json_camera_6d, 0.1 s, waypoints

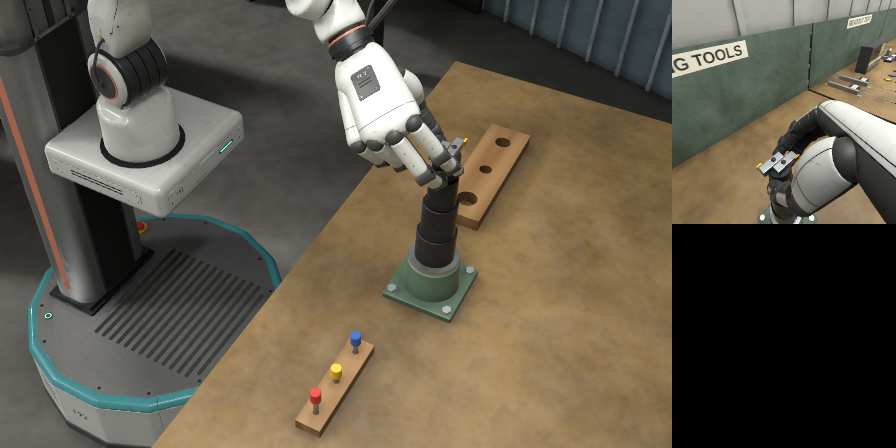R 152 -92 1192, 60 56 57, 2 70 -71, 31, tips 20 39 176, 34 91 178, 8 91 177, -14 60 79, -31 60 72. Base. Camera 1043, 0 -71 -70
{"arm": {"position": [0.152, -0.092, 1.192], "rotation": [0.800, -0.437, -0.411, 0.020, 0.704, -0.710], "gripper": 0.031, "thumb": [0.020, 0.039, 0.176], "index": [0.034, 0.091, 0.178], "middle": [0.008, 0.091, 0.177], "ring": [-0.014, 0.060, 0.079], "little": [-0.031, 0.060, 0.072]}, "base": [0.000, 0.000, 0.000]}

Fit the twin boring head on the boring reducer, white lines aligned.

{"arm": {"position": [0.151, -0.089, 1.195], "rotation": [0.800, -0.437, -0.412, 0.019, 0.704, -0.710], "gripper": 0.017, "thumb": [0.024, 0.069, 0.166], "index": [0.031, 0.073, 0.172], "middle": [0.008, 0.078, 0.172], "ring": [-0.014, 0.061, 0.079], "little": [-0.031, 0.059, 0.073]}, "base": [0.000, 0.001, 0.000]}
